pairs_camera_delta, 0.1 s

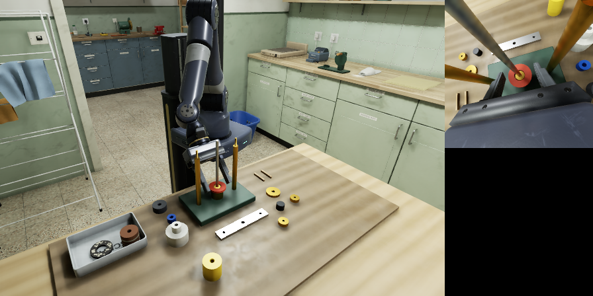R -15 102 775, 41 90 -16, -82 28 -51, 64. Base. Camera 1360, 1 -88 -48

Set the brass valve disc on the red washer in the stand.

position x=-5 y=-4 z=+6 rotation rx=+0.1 ry=+0.1 rz=+0.0 | base forward=+0 left=+0 turn_left=+0.0
